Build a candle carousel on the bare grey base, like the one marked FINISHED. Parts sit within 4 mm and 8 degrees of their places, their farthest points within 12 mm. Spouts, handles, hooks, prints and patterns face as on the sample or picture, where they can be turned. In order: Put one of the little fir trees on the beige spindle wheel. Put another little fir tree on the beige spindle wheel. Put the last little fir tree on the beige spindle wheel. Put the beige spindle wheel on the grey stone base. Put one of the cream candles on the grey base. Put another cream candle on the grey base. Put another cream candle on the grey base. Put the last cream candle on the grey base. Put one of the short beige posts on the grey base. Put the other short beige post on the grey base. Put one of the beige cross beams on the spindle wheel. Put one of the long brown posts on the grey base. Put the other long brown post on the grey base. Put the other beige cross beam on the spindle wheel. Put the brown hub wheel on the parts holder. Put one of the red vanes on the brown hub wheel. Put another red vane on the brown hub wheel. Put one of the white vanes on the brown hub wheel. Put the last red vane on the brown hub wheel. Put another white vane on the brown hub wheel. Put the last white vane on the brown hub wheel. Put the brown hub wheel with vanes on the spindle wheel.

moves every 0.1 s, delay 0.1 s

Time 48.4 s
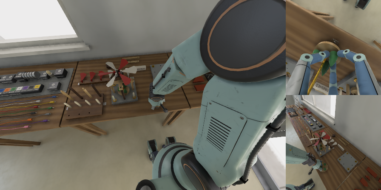C559 R521654324511597524401513493026t500479646i519510646m482509646e534514279

hold
hold
hold
hold
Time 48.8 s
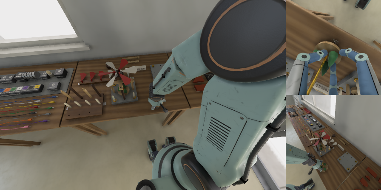C559 R521654324511597524401513493038t500474646i524513647m476513646e534514279

Rt500499501
hold
hold
hold
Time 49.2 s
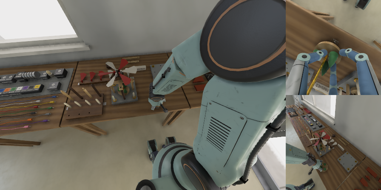C559 R521654324511597524401513493038t500473647i524513647m476513646e534514279

hold
hold
hold
R499494498i501501500
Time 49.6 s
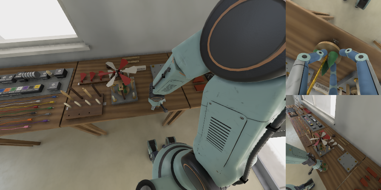C559 R521654324511597524401513493038t500473647i524513647m476513646e534514279

R498487497
R498475494500499500500
R497464491499498500500
R499458490496495500500
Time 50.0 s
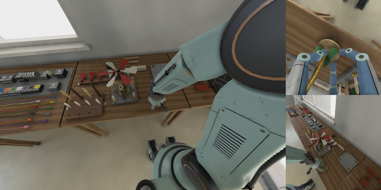C559 R521646322511597524401513492039t500473647i524514647m476513646e537510272

R502455491493491500500
R505450491490485501500
R507447491489481502500
R507451499489482502500
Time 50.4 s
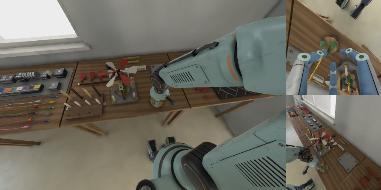C559 R522626318507599515404510474039t500473647i525514647m476513646e547504254

R506459511490484502500
R504470526492486502500
R503481534494488502500
R502492530496492501500
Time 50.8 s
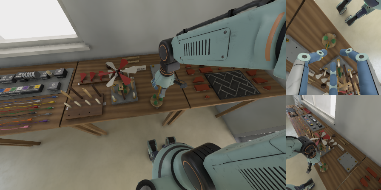C559 R524609326500600502413501451039t500473647i525514647m476513646e548504252

R501499520498497500500
R500501509
hold
hold
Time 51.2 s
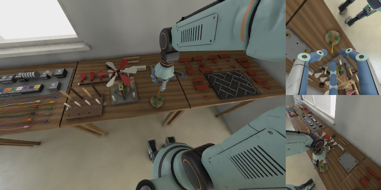C559 R524609331500600500414500448039t500473647i525514647m476513646e547505257

hold
R500501500500499500500
R501503500
R503507500
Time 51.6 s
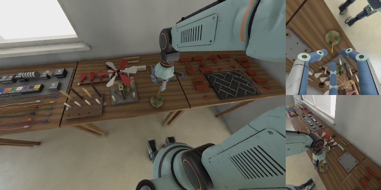C559 R524609331500600500415500448039t500473647i525514647m476513646e547505257

R503514501
R502522502
R502527501
R501529500
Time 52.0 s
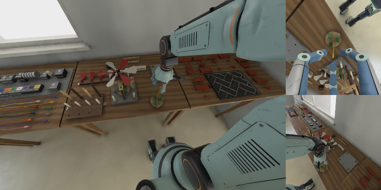C559 R525618332500600500415500448039t500473647i525514647m476513646e546506262

R500529500
R500528500
R500524500
R500517500
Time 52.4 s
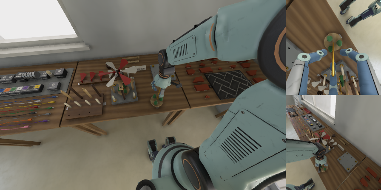C559 R525629332500600500415500448039t500473647i525514647m476513646e544508267

R500510500
R500504500
hold
hold
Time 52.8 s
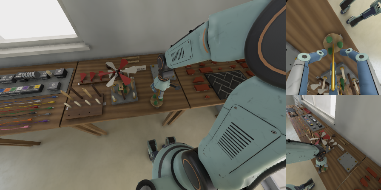C559 R525633332500600500415500448039t500473647i525514647m476513646e543509270

Rt500506500i495497500m504498501
hold
Rt500506500
Rt500506500i495497500m505497500
Rt500506500i495497500m505497500
